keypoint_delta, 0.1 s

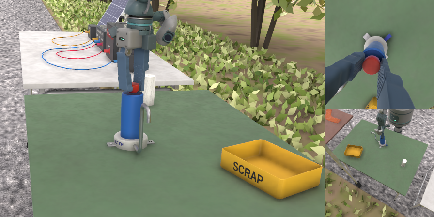R -49 293 1109, 0 100 -1, 65 0 76, 31. Camera 1250, 2 30 95, 100 -6 0

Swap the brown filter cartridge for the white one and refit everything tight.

R494498503523501499472501502
